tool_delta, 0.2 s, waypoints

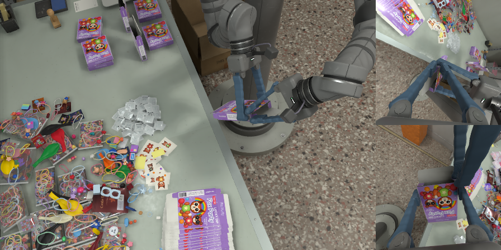R 118 808 523, 17 78 -61, -60 -41 -69, 101. L 112 762 473, -64 75 17, -44 -54 72, 10. Camera 1013, -7 86 51, 100 8 0

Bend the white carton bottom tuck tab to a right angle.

R500500500500500501487 L482501502499500500500
